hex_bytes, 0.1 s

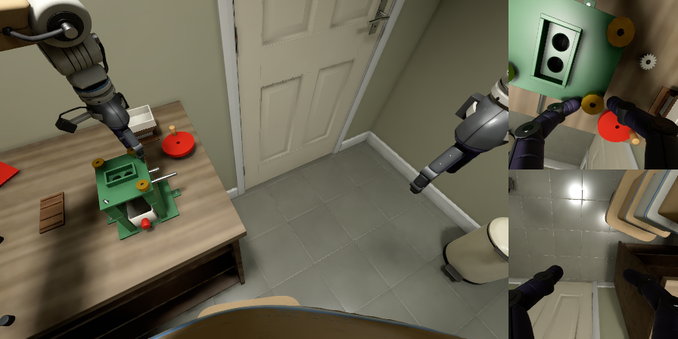R 300 315 219, 0 100 0, -89 0 -46, 69, tips 0 -43 146, 0 42 147. L -286 412 365, 0 100 0, -75 0 66, 30, tips 0 24 146, 0 -23 147. Base. Camera 571, 0 80 59, 100 0 0

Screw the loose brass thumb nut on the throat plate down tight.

80080080080080080074D8008008008008008008008008007FF800559C34800800800800800800800800800
